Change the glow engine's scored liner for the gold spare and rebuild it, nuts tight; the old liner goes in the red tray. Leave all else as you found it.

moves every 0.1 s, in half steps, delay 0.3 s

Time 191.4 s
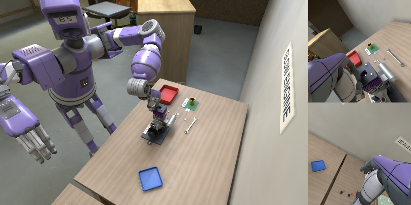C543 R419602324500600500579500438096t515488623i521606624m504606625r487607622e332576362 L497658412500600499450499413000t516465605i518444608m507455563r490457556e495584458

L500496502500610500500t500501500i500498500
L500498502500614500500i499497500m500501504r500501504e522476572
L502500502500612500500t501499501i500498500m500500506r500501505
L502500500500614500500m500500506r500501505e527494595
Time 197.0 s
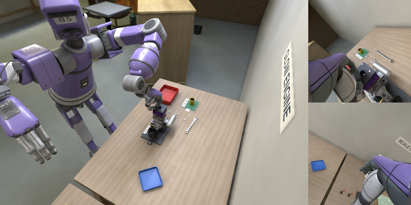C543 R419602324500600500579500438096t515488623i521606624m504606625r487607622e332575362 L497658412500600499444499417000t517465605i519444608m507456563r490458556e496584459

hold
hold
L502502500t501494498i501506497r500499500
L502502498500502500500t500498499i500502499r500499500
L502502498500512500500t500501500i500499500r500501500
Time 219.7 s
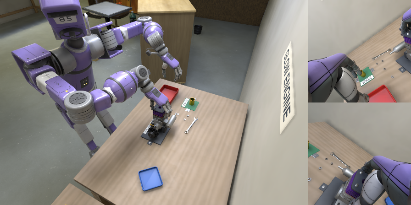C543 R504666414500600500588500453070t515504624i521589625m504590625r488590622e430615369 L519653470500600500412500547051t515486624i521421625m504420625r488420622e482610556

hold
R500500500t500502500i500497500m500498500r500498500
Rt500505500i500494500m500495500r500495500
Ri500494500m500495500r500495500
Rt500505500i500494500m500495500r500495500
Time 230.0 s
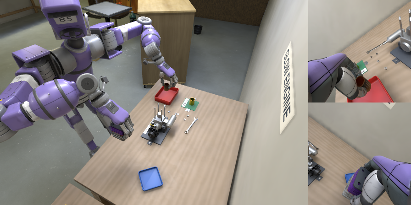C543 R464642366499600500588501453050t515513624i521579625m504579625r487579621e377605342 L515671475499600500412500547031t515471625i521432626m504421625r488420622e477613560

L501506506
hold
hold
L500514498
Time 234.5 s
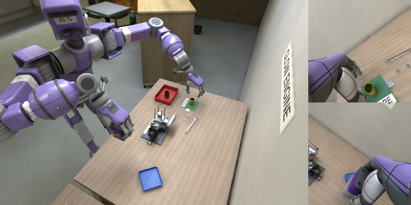C543 R464641366499600500588501453050t516513624i521578625m504579626r488579622e377605342 L555679462500600500412500547050t515486625i521421626m504420625r488420622e499609537

Rt500527494 L500530500
L500522502
L500512502
hold
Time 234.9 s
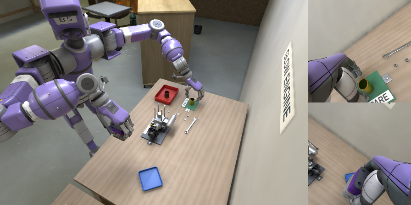C543 R464641366499600500588501453050t516513624i521578625m504579626r488579622e377605342 L555686462500600500412500547050t515486625i521421626m504420625r488420622e500610535

hold
hold
Lt502484500i500511500
Li500510501
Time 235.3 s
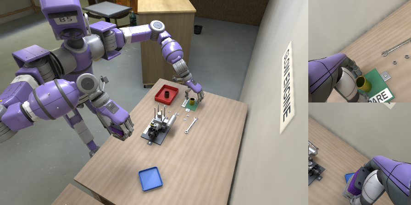C543 R464641366499600500588501453050t516513624i521579625m504579626r488579622e377605342 L555689462500600500412500547050t515486625i521421626m504420625r488420622e500611535

Li500510500
Li500508499
Lt500495499i500512498
Lt500493498i500512498
Lt500492497
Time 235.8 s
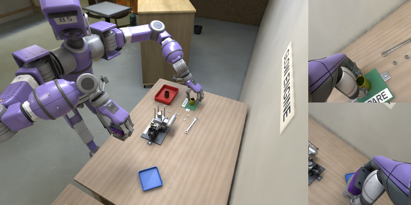C543 R464641366499600500588501453050t516513624i521579625m504579626r488579622e377605342 L555688462500600500412500547032t517472625i521430626m504420625r488420622e500611535

hold
Lt500489497
Lt501485496
hold
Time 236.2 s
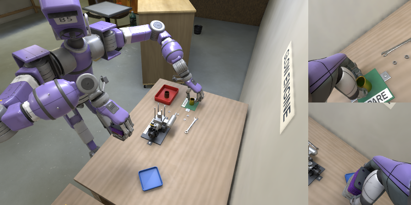C543 R464641366499600500588501453050t516513624i521579625m504579626r488579622e377605342 L555688462500600500412500547032t516474625i522433626m504420625r488420622e500611535

hold
L500486500
L498472498
L491458491
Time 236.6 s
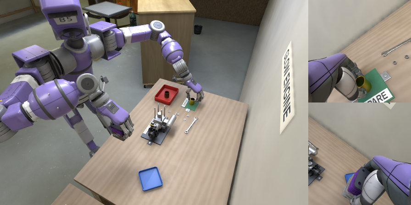C543 R464641366499600500588501453050t516513624i521579625m504579626r488579622e377605342 L555688462500600500412500547031t514472624i522432627m504420625r488420622e500611535

L482450484
L472438472
L461426463e503476494
L452414456500500502500
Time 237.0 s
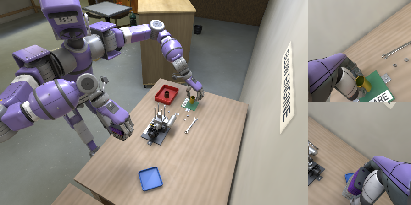C543 R464641366499600500588501453050t516513624i521579625m504579626r488579622e377605342 L554682461500600500412500547030t514471624i522432627m504420625r488420622e499609536

L447406451
L442404447
L440408446
Re500498500 L435418438e516458457
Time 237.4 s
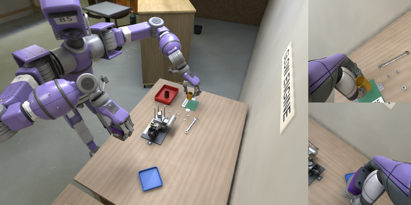C543 R464641366499600500588501453050t516513624i521579625m504579626r488579622e377605342 L544663451500600500412500547030t514471624i522432627m504420625r488420622e500604535

L428432433e519454443
L419452426e521460429
L415470421e521466416
L415488421e518470409
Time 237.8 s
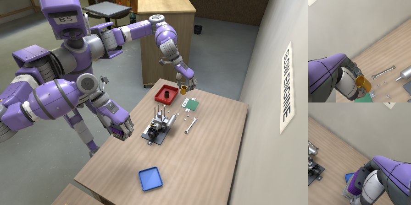C543 R464641366499600500588501453050t516513624i521579625m504579626r488579622e377605342 L532648441500600500412500547030t514471624i522432627m504420625r488420622e503596526

R500496500500500498500 L419496424e512470408
L431502437
L445504451
L461518467
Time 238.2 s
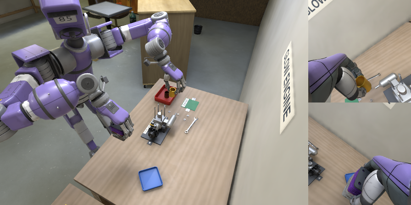C543 R464642366499600500588501453050t516513624i521579625m504579626r488579622e377605342 L514642424500600500412500547030t514471624i522432627m504420625r488420622e507589508

L475532477
L488538487
L497538496
L500538502
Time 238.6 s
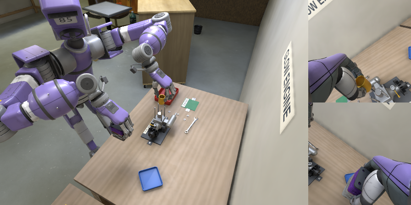C543 R464641366500600500588500453050t516513624i521579625m504579626r488579622e376605342 L504645415500600500412500547030t514471624i522432627m504420625r488420622e507589497

L500536502e503512495
L500532500
L498526500
L498516502
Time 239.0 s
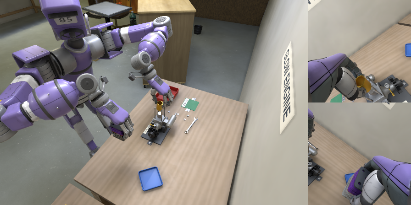C543 R464641366500600500588500453050t516513624i521579625m504579626r488579622e376605342 L503654414500600500412500547030t514471624i522432627m504420625r488420622e508593495

L500504500
hold
L500500500
hold
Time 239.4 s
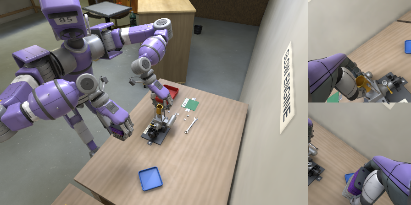C543 R464641366500600500588500453050t516513624i521579625m504579626r488579622e376605342 L503658414500600500412500547030t514471624i522432627m504420625r488420622e509594495

L500502502
L501504504
L501508504
L500510502
L500512500
L500512500
